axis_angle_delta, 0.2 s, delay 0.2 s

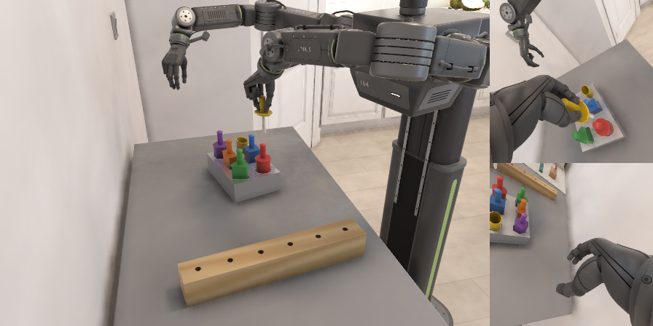R 541 -453 239, 0 0 -100, 70 72 0, 48, tips 13 9 105, 20 70 106, 5 70 105, -8 34 55, -18 33 50. L 426 -110 242, -1 1 -100, -11 99 1, 10, tips 13 -27 104, 20 -49 105, 6 -50 105, -8 -36 47, -18 -35 43. Base. Camera 900 760 610, -38 -79 -47, -89 45 -4

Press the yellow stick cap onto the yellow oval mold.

right position: 0.0 0.0 0.0; rotation: 0.12 0.07 0.99 0.1; gripper: 4.8; thumb: 0.0 -0.1 0.0; index: 0.0 0.0 0.0; middle: 0.0 0.0 0.0; ring: 0.0 0.0 0.0; little: 0.0 0.0 0.0
left position: 0.7 -10.1 -3.0; rotation: -0.01 -0.01 -1.00 18.7; gripper: 0.0; thumb: 0.0 -1.0 -0.3; index: 0.0 0.4 -0.2; middle: -0.1 0.7 -0.3; ring: 0.0 0.1 0.0; little: 0.0 0.0 0.0
base: 0.0 0.0 0.0
